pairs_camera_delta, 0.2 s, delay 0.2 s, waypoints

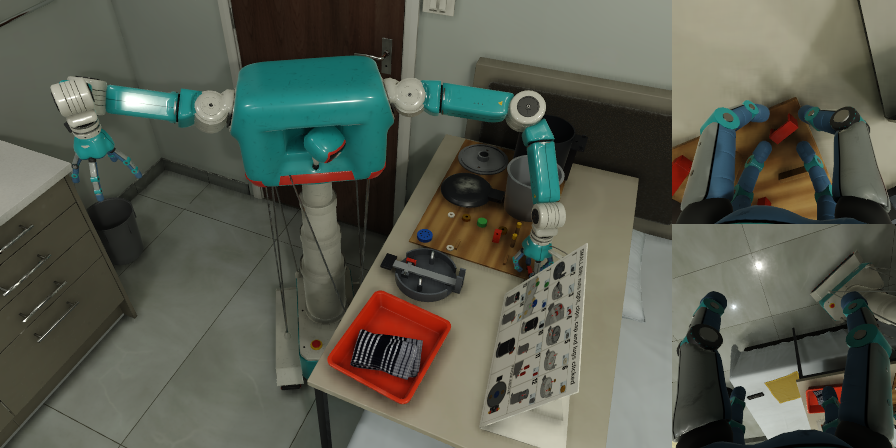R -542 -112 1276, 3 72 70, 100 -8 3, 126, tips 0 -73 123, 72 0 123, 0 72 123, -72 0 123. L 568 131 1579, 2 72 69, -10 69 -72, 42, tips 0 28 124, 28 0 123, 0 -28 123, -28 0 123. Base. Camera 1239, -3 -72 -70

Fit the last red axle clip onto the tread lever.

R: position x=+0 y=+0 z=+0 index index_x=+0 index_y=+0 index_z=+0 ring ring_x=+0 ring_y=+0 ring_z=+0 | L: position x=+0 y=+0 z=+0 grip=-10 thumb thumb_x=+0 thumb_y=-6 thumb_z=+0 index index_x=-5 index_y=+0 index_z=+0 middle middle_x=+0 middle_y=+5 middle_z=+0 ring ring_x=+5 ring_y=+0 ring_z=+0 | base forward=-1 left=+0 turn_left=+0.0
